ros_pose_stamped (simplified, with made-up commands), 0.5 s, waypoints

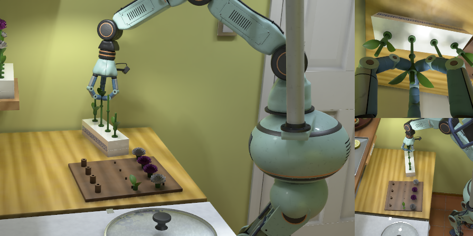R 601 134 156, 5 14 -99, -49 87 10, 7, tips 0 -14 131, 8 5 130, -9 6 130. Base. Camera -255 1771 661, 31 -90 -29, -94 -34 6
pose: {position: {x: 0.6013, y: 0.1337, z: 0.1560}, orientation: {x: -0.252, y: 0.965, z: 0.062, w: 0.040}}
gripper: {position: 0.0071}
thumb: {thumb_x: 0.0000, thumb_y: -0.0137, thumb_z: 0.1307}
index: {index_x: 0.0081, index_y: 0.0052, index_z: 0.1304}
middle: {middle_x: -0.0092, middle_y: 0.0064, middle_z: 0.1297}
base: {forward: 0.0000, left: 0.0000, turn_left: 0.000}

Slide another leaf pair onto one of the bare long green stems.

pose: {position: {x: 0.6006, y: 0.1336, z: 0.1297}, orientation: {x: -0.256, y: 0.964, z: 0.067, w: 0.042}}
gripper: {position: 0.0000}
thumb: {thumb_x: 0.0000, thumb_y: -0.0042, thumb_z: 0.1260}
index: {index_x: -0.0047, index_y: -0.0033, index_z: 0.1197}
middle: {middle_x: 0.0012, middle_y: -0.0032, middle_z: 0.1231}
base: {forward: -0.0001, left: 0.0002, turn_left: 0.000}
